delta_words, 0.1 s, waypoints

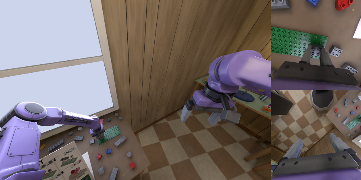R 241 305 208, 0 100 0, -99 0 13, 94. L -291 767 360, -1 100 1, -89 0 -46, 30. Base. Camera 795, 0 61 79, 100 0 0

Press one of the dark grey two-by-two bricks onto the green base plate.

R left 1 away 5 tipaway 0 L down 12 away 2 ccw 1 close 11 B500500500
